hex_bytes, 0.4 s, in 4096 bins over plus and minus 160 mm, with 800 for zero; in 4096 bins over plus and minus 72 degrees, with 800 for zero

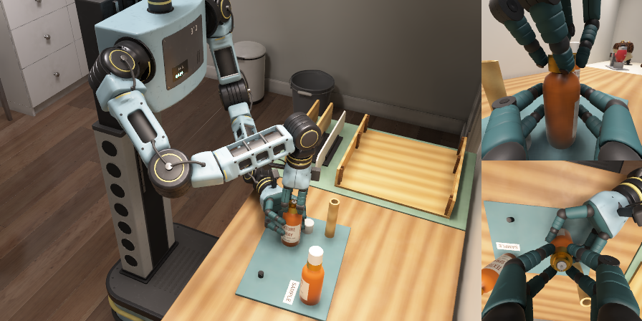R 136 817 912, -1 100 0, 25 0 97, 16, tips 19 -17 130, 19 15 130, -19 13 129, -19 -15 130. L 134 880 911, 37 0 -93, -93 0 -37, 41, tips 18 28 131, 19 -29 130, -19 -29 130, -19 28 131. Base. Camera 953, 0 60 80, 100 0 0

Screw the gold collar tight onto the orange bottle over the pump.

8177F57ED8037FA41BD8B8008008008008117FB80080D802800800800800800800800800800C3B800800800800800800800800800800800800800800800
